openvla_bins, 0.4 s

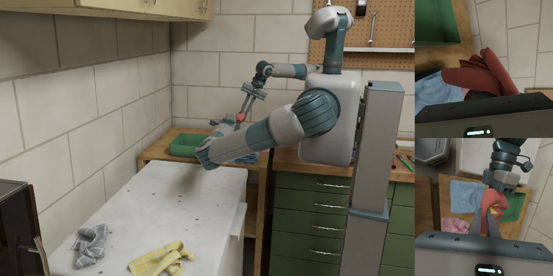R 184 -119 1778, -38 85 36, -89 -44 9, 13. L 149 -73 1842, 23 -9 97, 5 -99 -11, 0. Base. Camera 665, 1 -95 -30

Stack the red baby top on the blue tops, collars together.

144 140 128 131 124 142 13 127 134 130 128 128 128 0 128 128 128
